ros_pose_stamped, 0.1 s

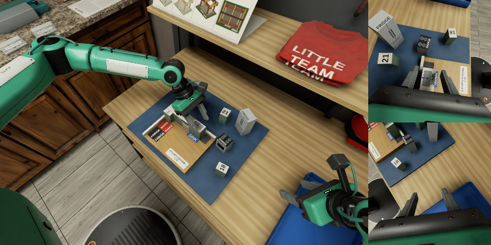R 602 -285 175, 19 41 -89, 91 -42 0, 58. L 619 63 124, 0 -57 -82, -100 0 1, 53. Base. Camera 344 -157 691, 35 39 -85, 69 -72 -5
right_pose: {position: {x: 0.6022, y: -0.2855, z: 0.1754}, orientation: {x: -0.820, y: -0.523, z: -0.198, w: 0.125}}
right_gripper: {position: 0.0580}
left_pose: {position: {x: 0.6191, y: 0.0627, z: 0.1241}, orientation: {x: 0.676, y: -0.674, z: 0.209, w: 0.213}}
left_gripper: {position: 0.0533}
base: {forward: 0.0000, left: 0.0000, turn_left: 0.000}

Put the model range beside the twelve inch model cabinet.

right_pose: {position: {x: 0.6024, y: -0.2856, z: 0.1747}, orientation: {x: -0.820, y: -0.523, z: -0.198, w: 0.125}}
left_pose: {position: {x: 0.6272, y: 0.0358, z: 0.1272}, orientation: {x: 0.664, y: -0.686, z: 0.205, w: 0.217}}
left_gripper: {position: 0.0565}
base: {forward: -0.0001, left: 0.0000, turn_left: 0.000}
